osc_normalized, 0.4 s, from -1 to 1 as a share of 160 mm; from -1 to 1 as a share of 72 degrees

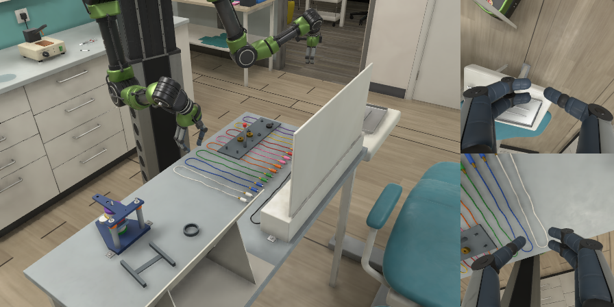R 453 -112 161, 0 1 -100, 7 -100 -1, 35, tips 0 -27 145, 12 26 146, -12 24 146. L 163 709 181, 0 0 -100, -60 80 0, 17, tips 0 18 130, 12 -17 131, -12 -16 130. Base. Camera 1532 -634 909, -71 44 -55, 55 84 -3

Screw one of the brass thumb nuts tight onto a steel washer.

[-0.276, 0.623, -0.041, -0.009, -0.001, 0.051, 0.47, 0.000, 0.006, -0.004, 0.000, -0.001, -0.004, 0.000, 0.002, -0.002, 0.000, 0.000, 0.000, 0.000, 0.000, 0.000, 0.73, 0.000, 0.000, 0.000, 0.000, 0.000, 0.000, 0.000, 0.000, 0.000, 0.000, 0.000, 0.000]
